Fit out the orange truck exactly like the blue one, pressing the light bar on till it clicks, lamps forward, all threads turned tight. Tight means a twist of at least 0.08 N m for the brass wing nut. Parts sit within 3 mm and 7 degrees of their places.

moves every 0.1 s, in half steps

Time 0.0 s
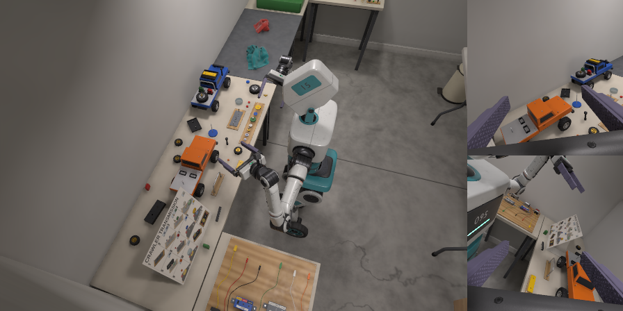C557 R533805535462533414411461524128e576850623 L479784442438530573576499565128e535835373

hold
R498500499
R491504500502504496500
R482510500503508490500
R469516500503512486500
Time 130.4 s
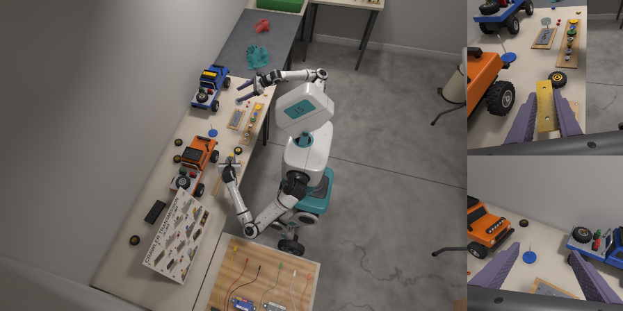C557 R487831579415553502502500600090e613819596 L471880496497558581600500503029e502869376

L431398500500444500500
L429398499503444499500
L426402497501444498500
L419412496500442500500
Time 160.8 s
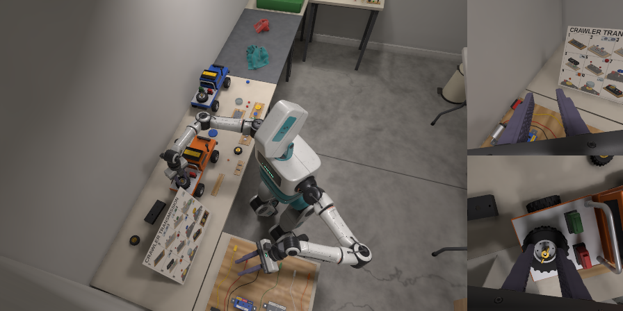C557 R402872452500600501562500578038e439815516 L484831320417553481478500598040e610820329

R500500500500382500500e502496505
R501500498500382500500
R500500500500382500500
R500502500500382500500
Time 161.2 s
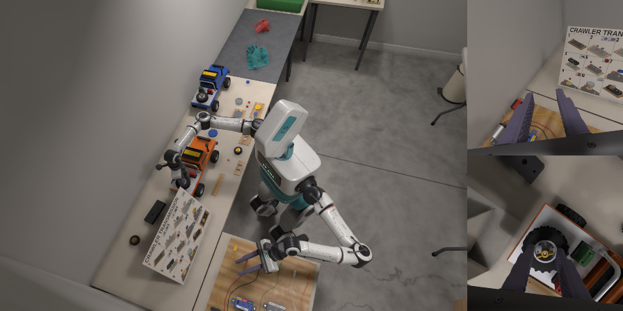C557 R402872452500600500477500597038e439815517 L484831320417553481478500598040e610820329

R498500499500384500500
R500500500500384500500
R501500498500382500462
R500500500500382500500
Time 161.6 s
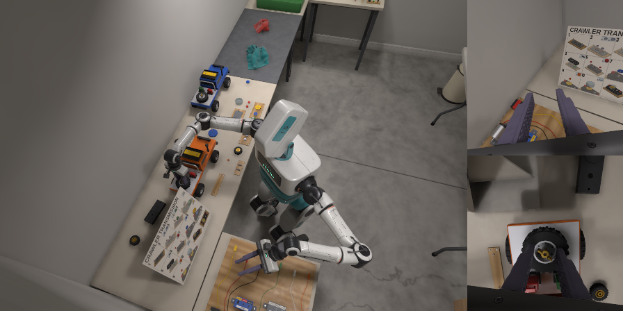C557 R402872452500600500410500543035e439816517 L484831321417553481478500598040e610820329

R500500500500398500500
R500500500500482500500e500494500
R499500502500572500500
R499500502500610500500
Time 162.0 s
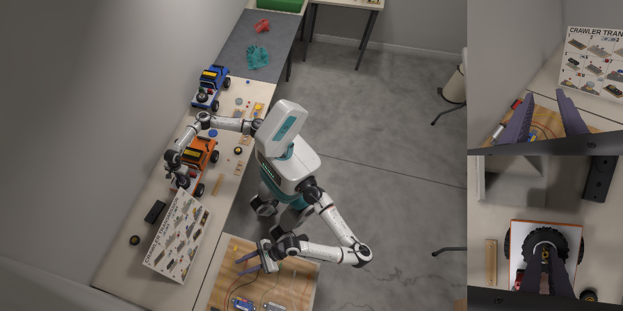C557 R402872452500600500413500549011e439815517 L484831320417553481478500598040e611819329

R499500502500618500500
R500500500500618500500
R500500500500618500500
R500500500500618500500
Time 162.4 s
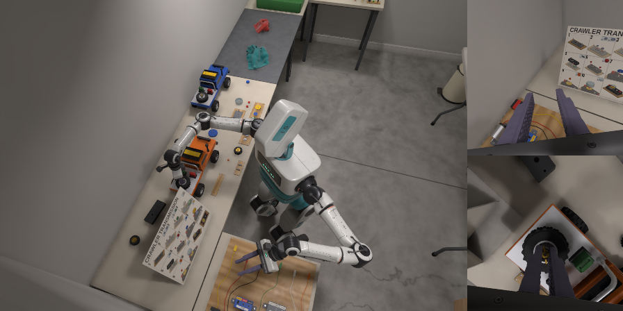C557 R402872452500600500473500596011e439816517 L484831321417553481478500598040e610819329

R500500500500616500500e503494504
R500500500500616500500
R500500500500618500500
R500500500500618500500
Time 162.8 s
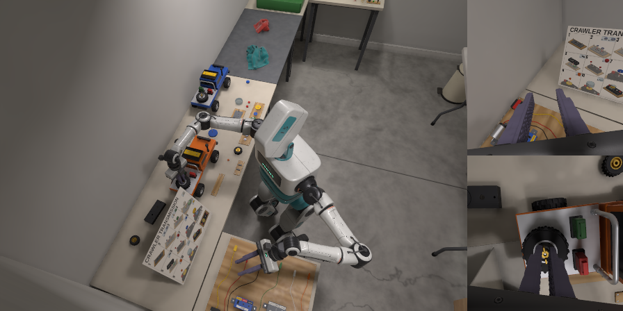C557 R402872452500600501567500574011e439815516 L484831320418553481478500598040e610820329

R500500500500618500527
R500500500500618500500
R500500500500600500500
R500500500500518500500
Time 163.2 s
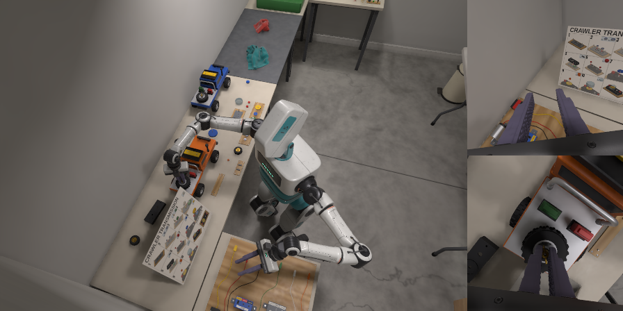C557 R402872452500600501600500510017e439815516 L484831320417553481478500598040e610820329

R500500500500430500500
R500502500500390500500e501496503
R500500500500382500500
R500500500500382500500
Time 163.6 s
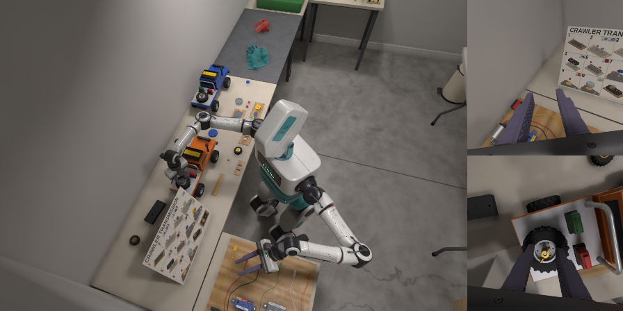C557 R402872452500600501570499571038e439815516 L484831321417553481478500598040e610820329

R500500500500382500500
R500500500500382500500
R500500500500384500500
R500500500500384500500
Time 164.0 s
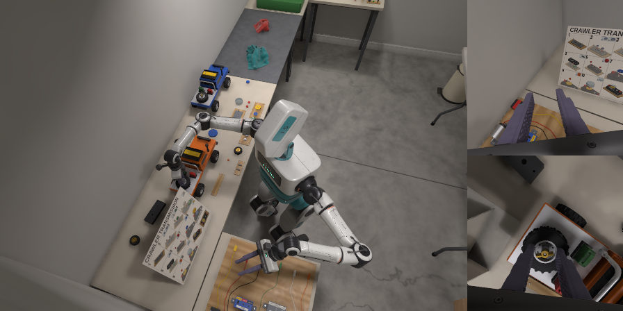C557 R402872452500600501477499597038e439815517 L484831321417553481478500598040e610820329

R500500500500382500500
R500500500500382500500
R500500500500382500462e501496503
R500500500500382500500
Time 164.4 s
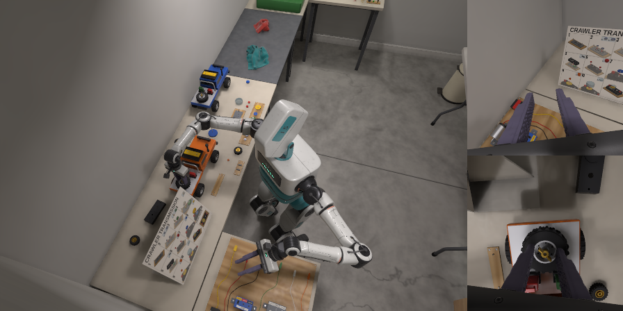C557 R402873452499600500409499542038e439816517 L484831320417553481478500598040e610820329

R500500500500400500500
R500500500498482499500
R500500500498570499500
R498500499500610500500
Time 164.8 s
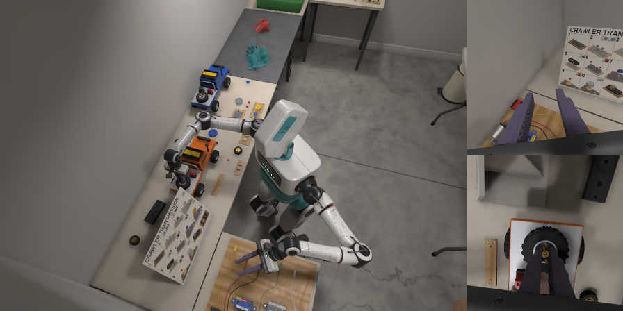C557 R402873452500600499412500548011e439816517 L484831321417553481478500598040e610820329

R498500499500618500500
R498500499500618500500e499494497
R498500499500618500500
R498500499500618500500
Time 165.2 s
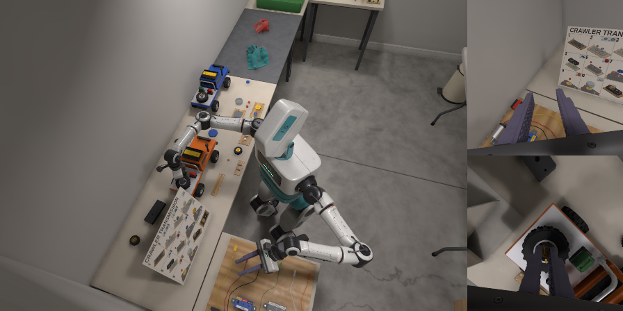C557 R403873452500600500472500596011e439815517 L484831321417553481478500598040e611819329

R498500499500618500500
R497500501500618500500
R497500501500618500500
R497500501502618501500e501494498
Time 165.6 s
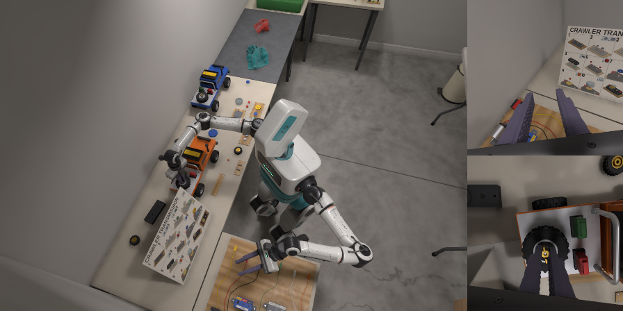C557 R402873452500600500567500575011e438816517 L484831320417553481478500598040e611819329

R497500501500618500500
R499500502500618500500
R499500502500610500500
R499500502500568500500
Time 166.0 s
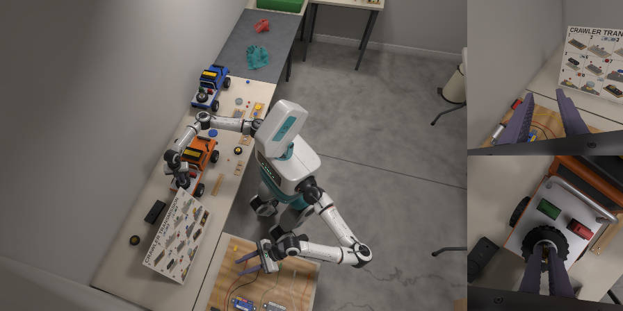C557 R402873452500600500600500502011e439815517 L484831320417553481478500598040e610819329

R499500502500524500500
hold
hold
R499500502500496500527
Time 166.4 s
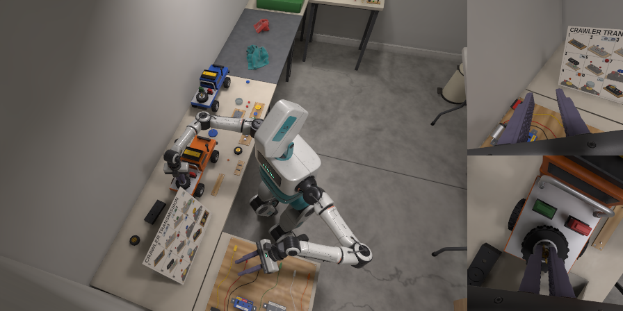C557 R402873452500600500600500498011e439815517 L484831320417553481478500598040e610819329

R499500502500486500500
R499500502500446500500
R499500502502404501500
R500498500500386500500
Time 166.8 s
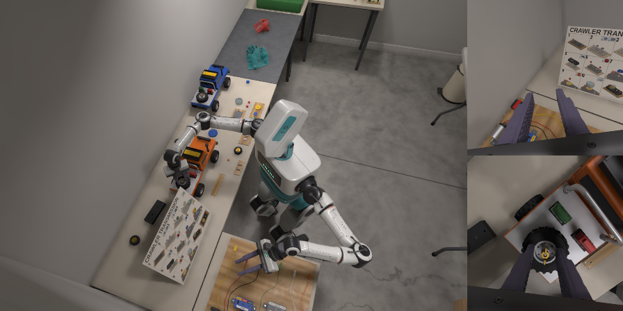C557 R402873452500600501593500536038e439815517 L484831321417553481478500598040e610819329

R501496498500382500500e499494497
R500496500500384500500
R500498500500384500500
R500500500500384500500
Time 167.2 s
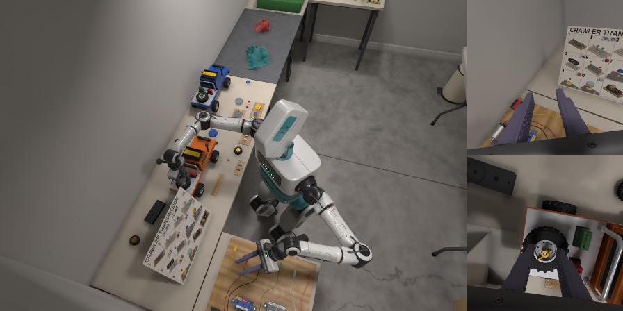C557 R402872452500600500520500598038e439815517 L484831320417553481478500598040e610819329

R500500500500384500500
R500500500500384500500
R500500500500384500500
R500500500500384500500
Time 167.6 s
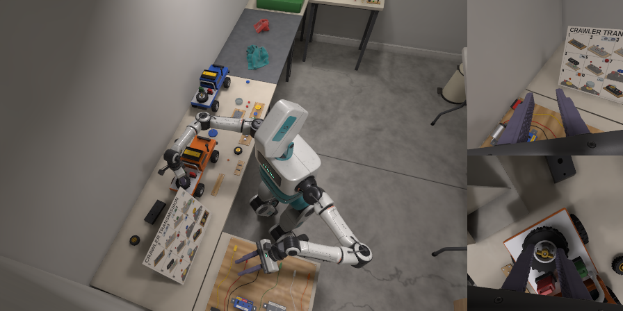C557 R402872452500600500436500577038e439816517 L484831320417553481478500598040e610819329

R500500500500384500462
R500500500500384500500e500494500
R500500500500398500500
R500500500500478500500
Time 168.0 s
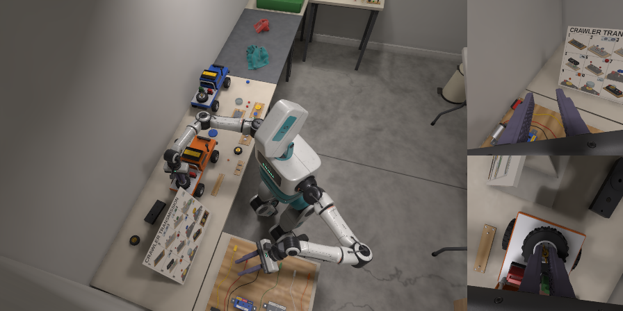C557 R402872452500600500401500515012e439815517 L484831320417553481478500598040e610819329

R500500500500564500500
R500500500500600500500
R500500500500606500500
R500500500500606500500
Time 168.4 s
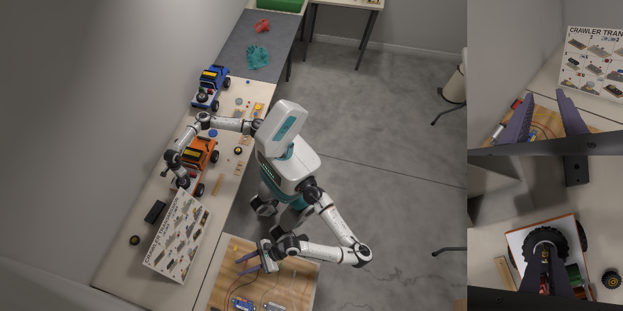C557 R402872452500600500436500576011e439815517 L484831320417553481478500598040e610819329

R500500500500606500500
R500500500500608500500
R500500500500608500500e500496500
R500500500500606500500
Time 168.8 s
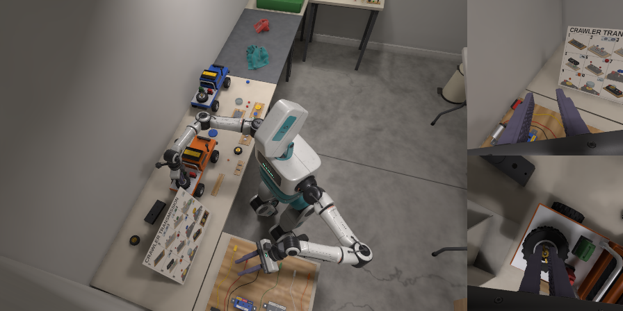C557 R402872452500600500512500599011e439815517 L484831320417553481478500598040e611819329

R500500500500606500500
R500500500500608500500
R500500500500608500500
R500500500500606500500e503494504
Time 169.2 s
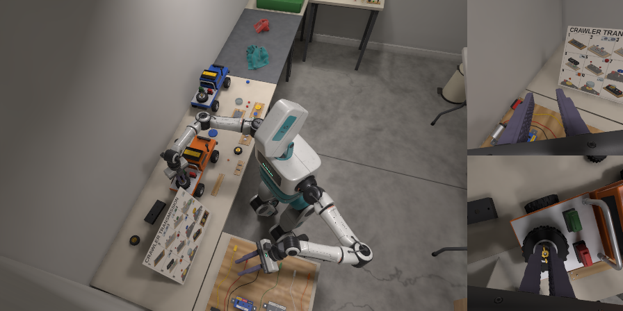C557 R402872452500600500581500559011e438815516 L484831321417553481478500598040e611819329

R500500500500606500527
R500502500500606500500
R500502500500590500500
R500500500500512500500
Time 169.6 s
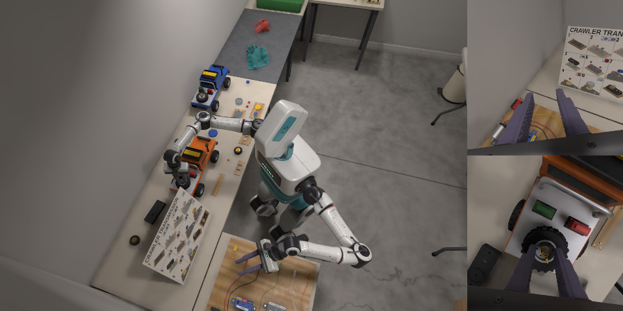C557 R402872452500600500600500497032e439815517 L484831320417553481478500598040e610820329

R500500500500428500500
R500500500500390500500
R500500500500382500500
R500500500500382500500
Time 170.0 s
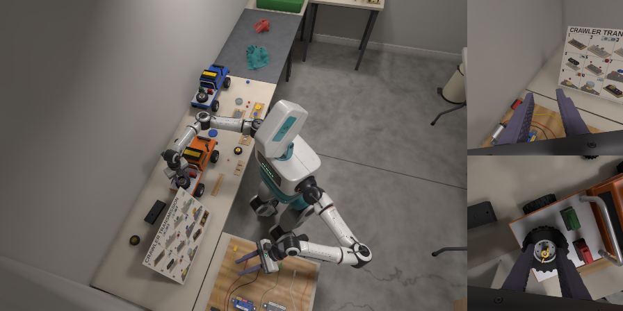C557 R402872452500600500578500562038e439815517 L484831321417553481478500598040e610820329

R500500500500382500500
R500500500500382500500e501494503
R500500500499384502500
R498500499499384502500
